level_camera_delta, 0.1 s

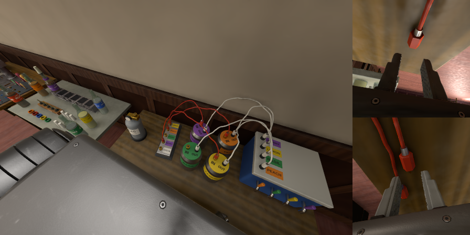R 231 827 -58, 31 94 -11, 41 -3 91, 31. L -368 828 218, -56 78 27, -41 2 -91, 31. Base. Camera 1610, 0 77 64, 100 0 0

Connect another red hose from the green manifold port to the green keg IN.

R499504500498500499500 L499503500500500501500 B500500500
